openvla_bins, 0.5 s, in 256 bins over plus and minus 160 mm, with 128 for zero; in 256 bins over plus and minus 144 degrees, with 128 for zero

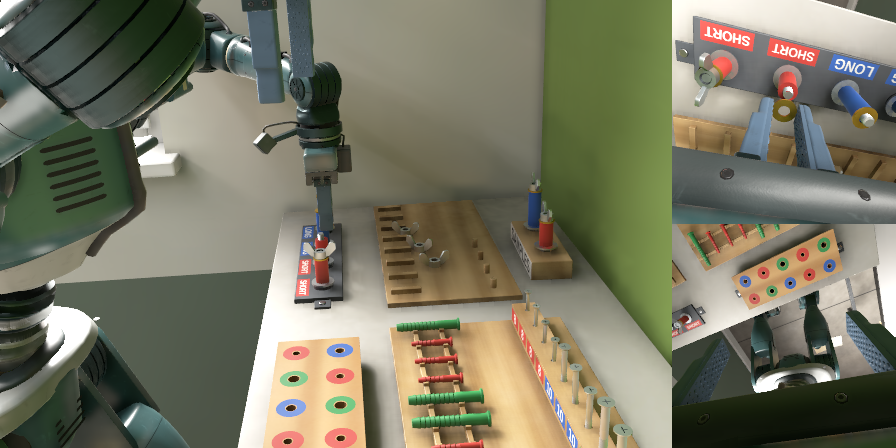R -42 -132 646, 7 93 36, -18 36 -91, 110. L -15 -8 1133, 7 93 35, 0 -35 94, 22. Base. Camera 1333, -7 -93 -36

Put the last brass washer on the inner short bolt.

128 128 128 128 128 128 255 122 134 131 128 128 128 0 128 128 128
